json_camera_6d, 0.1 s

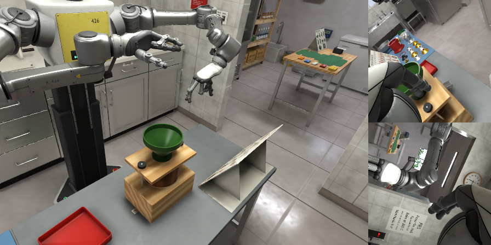R -41 -205 719, 93 36 -7, 32 -71 63, 104, tips 9 -10 133, 26 112 135, 6 113 135, -11 43 71. L 68 -117 1012, -10 83 55, 80 -26 54, 104, tips 9 10 133, 26 -112 135, 7 -113 135, -11 -43 72. Base. Camera 865, 10 -83 -56
{"right": {"position": [-0.041, -0.205, 0.719], "rotation": [-0.173, 0.608, 0.775, 0.323, -0.708, 0.628], "gripper": 0.104, "thumb": [0.009, -0.010, 0.133], "index": [0.026, 0.112, 0.135], "middle": [0.006, 0.113, 0.135], "ring": [-0.011, 0.043, 0.071]}, "left": {"position": [0.068, -0.117, 1.012], "rotation": [-0.592, -0.498, 0.633, 0.799, -0.265, 0.540], "gripper": 0.104, "thumb": [0.009, 0.010, 0.133], "index": [0.026, -0.112, 0.135], "middle": [0.007, -0.113, 0.135], "ring": [-0.011, -0.043, 0.072]}, "base": [0.000, 0.000, 0.000]}

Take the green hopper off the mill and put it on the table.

{"right": {"position": [-0.075, -0.126, 0.746], "rotation": [-0.279, 0.104, 0.955, 0.628, -0.733, 0.263], "gripper": 0.104, "thumb": [0.009, -0.010, 0.133], "index": [0.026, 0.112, 0.135], "middle": [0.007, 0.113, 0.135], "ring": [-0.011, 0.043, 0.072]}, "left": {"position": [0.068, -0.117, 1.012], "rotation": [-0.592, -0.498, 0.633, 0.799, -0.265, 0.539], "gripper": 0.104, "thumb": [0.009, 0.010, 0.133], "index": [0.026, -0.112, 0.135], "middle": [0.006, -0.113, 0.135], "ring": [-0.011, -0.043, 0.072]}, "base": [0.000, 0.000, 0.000]}
